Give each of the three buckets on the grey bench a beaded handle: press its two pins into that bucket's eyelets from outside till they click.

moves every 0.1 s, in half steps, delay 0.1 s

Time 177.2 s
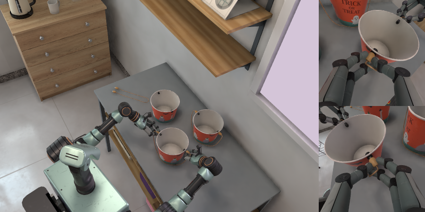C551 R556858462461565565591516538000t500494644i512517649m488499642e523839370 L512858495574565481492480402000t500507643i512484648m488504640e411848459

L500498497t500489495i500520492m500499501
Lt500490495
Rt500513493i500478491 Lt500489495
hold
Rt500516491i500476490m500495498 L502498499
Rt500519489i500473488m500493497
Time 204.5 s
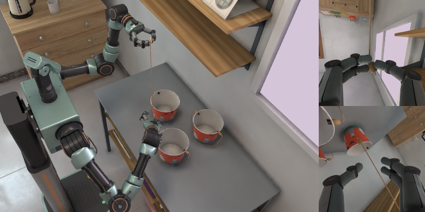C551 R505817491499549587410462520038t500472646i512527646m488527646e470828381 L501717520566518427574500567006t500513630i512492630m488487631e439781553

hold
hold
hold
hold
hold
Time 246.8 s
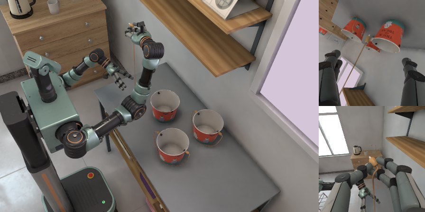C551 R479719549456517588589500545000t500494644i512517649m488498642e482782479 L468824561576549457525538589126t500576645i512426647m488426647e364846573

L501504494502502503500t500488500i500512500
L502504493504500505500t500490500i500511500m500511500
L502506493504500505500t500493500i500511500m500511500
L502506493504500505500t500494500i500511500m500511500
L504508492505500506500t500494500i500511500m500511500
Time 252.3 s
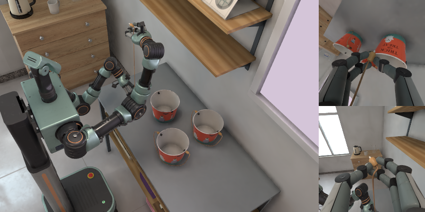C551 R479719549456517588589500545000t500494644i512517649m488498642e482782479 L480837548561570463517535592004t500511644i512486647m488493644e398852537

hold
hold
hold
hold
hold
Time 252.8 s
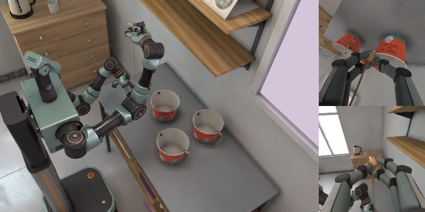C551 R479719549456517588589500545000t500494644i512517649m488498642e482782479 L480837548561570463517535592004t500511644i512486647m488493644e398852537

Lt500493497i500510497m500502500
Lt500483491i500517493m500510496
Lt500473484i500526488m500518491
Lt500471481i500529486m500519490
Li500530485m500514492
hold
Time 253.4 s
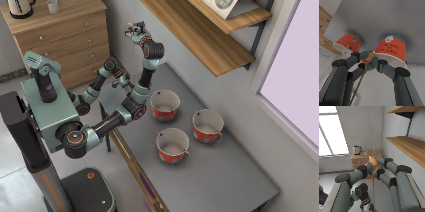C551 R479719549456517588589500545000t500494644i512517649m488498642e482782479 L480837548561570463517535592000t500507643i512485647m488501641e398852537

Lt500474483
hold
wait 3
R526520485501504504500 L495496504
R557546472502510506500 L494494509
R577570462502512506500 L495494514
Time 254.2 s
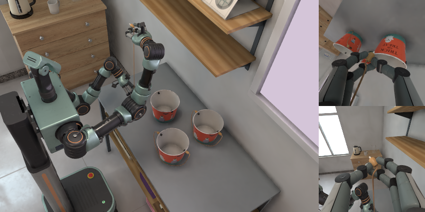C551 R481720548457516589590501544000t500494644i512517649m488498642e483784478 L480837548561570463517535592000t500506642i512484648m488502641e398852538

R583586454500514507500 L494494515
R575594453499514508500 L490492517
R567600452498516507500 L488492517
R555606451495516504500 L488492517498498501500
R548612451492514503500 L488492517497496502500
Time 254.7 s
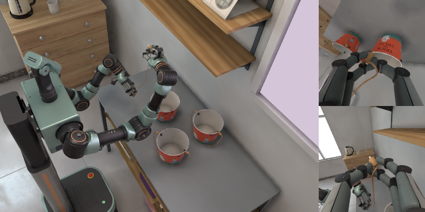C551 R503744537468514594595507531000t500494644i512517649m488498642e489806463 L478835553561570463516535592000t500506642i512484648m488502641e395851546

R541616451488512504500 L489494518494494502500
R533620450485512504500 L489494518492492503500
R519618453483512500500t500514493i500478491m500498499 L489494518489488506500
R512624453482512499500i500479491 L487496520486484508500
R505620456480510500500i500478491 L489498518480480510500
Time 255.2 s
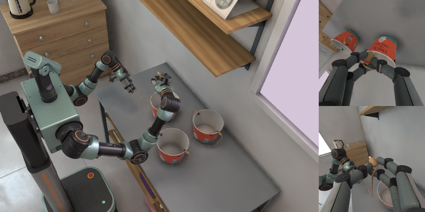C551 R514778523480524595598513517000t500494644i512517649m488498642e486828442 L476834558561570463508541591000t500506642i512484648m488502641e391850555

R499624456478510501500 L490498520472472513500
R493622458476508501500t500513494i500479492m500499500 L493502520463460521500
R490618460476508501500 L494504519454450525500
R493604468477506500500t500514492i500478491m500498499 L497504520446444528500
R495586474480506500500t500513493i500479491m500499499 L503506520440440530500
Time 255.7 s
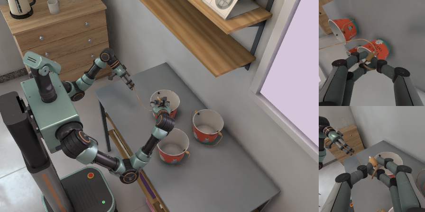C551 R514812512489543590599516505000t500494644i512517649m488498642e475842424 L474834563561569461473565571000t500506642i512484648m488502641e385849563

R498572481480506500500 L508508521437438533500
R503560488483504500500i500479492 L513510520437438535500
R510548493486504501500 L514510519438438534500
R515540496488504501500 L518510521440438533500
R518536501490504500500 L523512523438438534500
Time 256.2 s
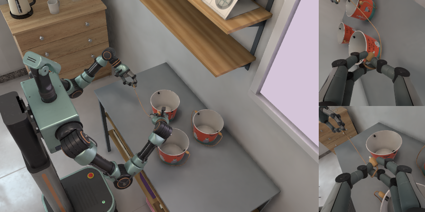C551 R515832507492557582599516498000t500494644i512517649m488499642e468847421 L477837569563565458428569499000t500506642i512484648m488502641e383847567

R524532505492504499500 L529514525435440534500
R532530513493502500500 L539518528435440534500
R543530520494502502500 L548522534438442534500
R557530529496502501500 L562526539446450531500
R567530535494500499500m500498500 L572530538455458527500
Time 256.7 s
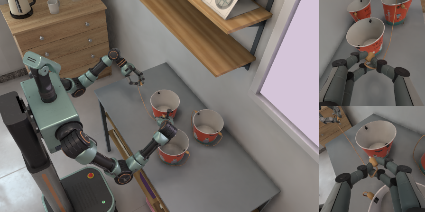C551 R523842510494563578598517494000t500494644i512517649m488499642e469846428 L487842577566561457434521428000t500505642i512484648m488503640e388845567

R563526537t500514492i500477491m500497499 L569526531470472517500
R551518531t500518490i500475489m500494498 L557522522487488510500
R537512525499500498500t500521487i500472487m500492496 L544514515
R525508516t500523485i500469486m500490495 L529506508
R512502509t500523486i500470486m500491495 L512502503
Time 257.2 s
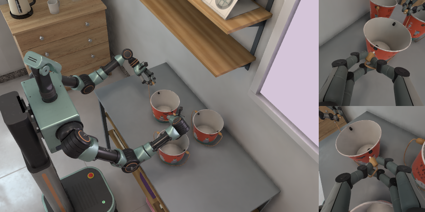C551 R539849519493565576598517495000t500495644i512517649m488498642e476839440 L504849585566561456449492414000t500505642i512484648m488503640e403837568

Rt500517490i500475489m500496498 L503500500
Rt500512494i500479492m500500501
R498498497m500499500
Rm500499500
R499498498
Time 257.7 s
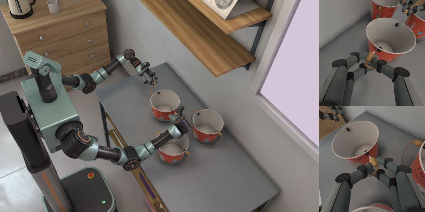C551 R540849520493565576598517494000t500494644i512517649m488498642e477837441 L506850586566561457450493414000t500505642i512484648m488503640e404836567

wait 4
R497500500
R497506502500498500500 L499506496498498501500
R496516508500496500500 L500516490500496503500
R494526515502496499500 L504528482500494503500
R492534519500496497500 L505534476498492501500
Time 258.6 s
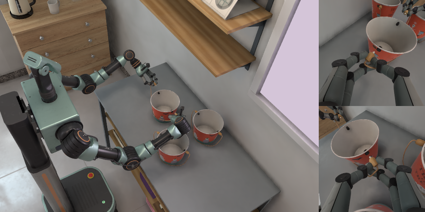C551 R540851521492565575598517496000t500494644i512517649m488498642e477837442 L507852585566562457451492413000t500505642i512484648m488503640e404837566

R489528518 L505528476498494501500
R488518517 L506516481
R490508513 L505508486
R493502508 L503504490
L501498494
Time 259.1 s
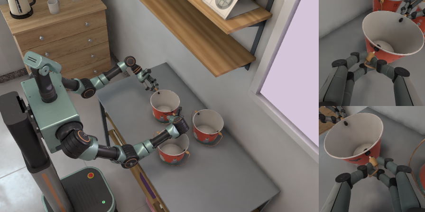C551 R538858526492565575599516498000t500494644i512517649m488498642e474839445 L509858580567562459454491411000t500505642i512484648m488503640e404840561

R497498500
hold
hold
L499498498
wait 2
R500498500
hold
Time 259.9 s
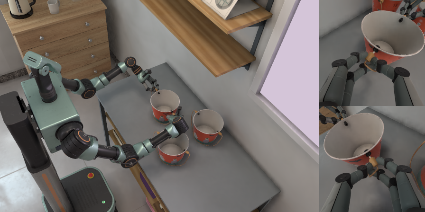C551 R538858526492565575599516497000t500494644i512517649m488498642e474839446 L509859579567562459454491411000t500505642i512484648m488503640e404840561

R497496500
hold
hold
hold
R498500501 L499498498
R497500502 L500498497500500503500
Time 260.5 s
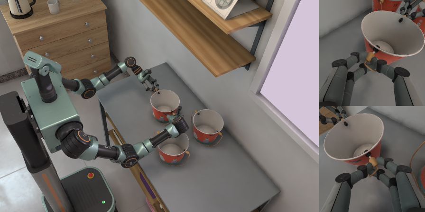C551 R538858527492565575599516497000t500494644i512517649m488498642e474839446 L509859579567562459454491411000t500505642i512484648m488503640e404840561

R495498504503498500500 L501498494
R495498504 L501498494500500500500
R495498504500500500500 L500498493
R495496506 L500496493
R495496506 L502498493
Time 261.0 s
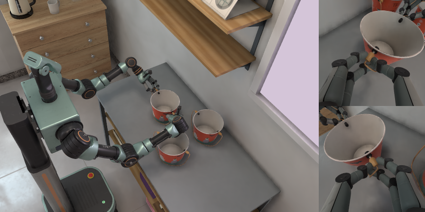C551 R537858528491565576599516498000t500494644i512517649m488498642e474839446 L510859578566563459455490411000t500505642i512484648m488503640e405840560

R494498505 L502498493
hold
hold
hold
hold
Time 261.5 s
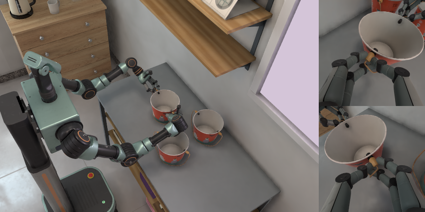C551 R537858529491565576599516498000t500494644i512517649m488498642e474839447 L510859577566563459455490411000t500505642i512484648m488503640e406840559

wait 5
Rt500515492i500477491m500497498
Rt500518490i500474489m500495497
Rt500523486i500470487m500491495
R497498502t500525484i500468485m500489494 L499498496
Rt500528481i500466483m500487492 L501498494
R495500504t500529480i500464482m500487492 L501498494
R496500505 L502500493
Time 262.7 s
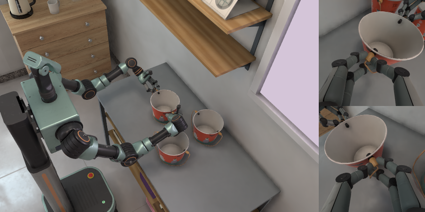C551 R537858529491565576599516498000t500495644i512517649m488497641e474839447 L510858577566563459455491411000t500505642i512484648m488503640e406840559

R495498506t500528480 L503500490
R493500508 L503500490
R493500508 L504500489
R494500509 L506498488
R493500510
